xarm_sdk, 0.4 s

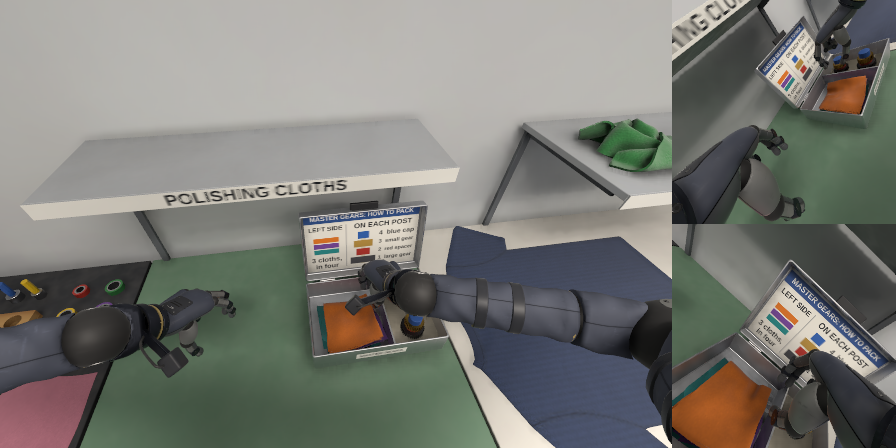R 528 -82 130, 12 4 -99, 95 29 13, 34, tips 16 24 123, 23 73 125, 6 73 124, -10 40 65, -21 39 59. L 415 241 174, 8 -4 -100, -90 43 -9, 70, tips 15 -4 124, 24 -90 125, 6 -89 125, -10 -41 66, -21 -39 60. Head 0 43. Camera 133 0 721, 73 0 -68, 0 -100 0
right.set_servo_cartesian([528.2, -81.5, 129.5, 172.5, -0.2, 106.8])
right.set_gripper_position(304)
right.move_thumb(16.0, 23.7, 123.4)
right.move_index(23.4, 72.7, 124.8)
right.move_middle(6.4, 73.1, 124.1)
right.move_ring(-9.9, 40.1, 64.9)
right.move_little(-21.5, 39.3, 58.7)
left.set_servo_cartesian([414.5, 241.5, 173.9, -174.8, -0.4, -115.4])
left.set_gripper_position(621)
left.move_thumb(15.2, -4.3, 124.1)
left.move_index(23.9, -89.5, 125.4)
left.move_middle(6.4, -89.4, 125.4)
left.move_ring(-9.6, -40.6, 65.5)
left.move_little(-21.3, -39.2, 59.8)
head.move(0.0, 43.0)

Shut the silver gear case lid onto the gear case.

right.set_servo_cartesian([531.3, -82.3, 176.8, 160.7, 0.0, 106.8])
right.set_gripper_position(397)
right.move_thumb(14.7, 17.1, 124.3)
right.move_index(23.8, 76.5, 125.1)
right.move_middle(6.4, 76.6, 124.8)
right.move_ring(-9.9, 40.1, 66.8)
right.move_little(-21.5, 39.3, 59.7)
left.set_servo_cartesian([414.6, 241.8, 173.4, -174.9, -0.4, -115.4])
left.set_gripper_position(622)
left.move_thumb(15.5, -3.8, 124.5)
left.move_middle(6.1, -90.0, 125.0)
left.move_little(-21.1, -39.2, 59.4)
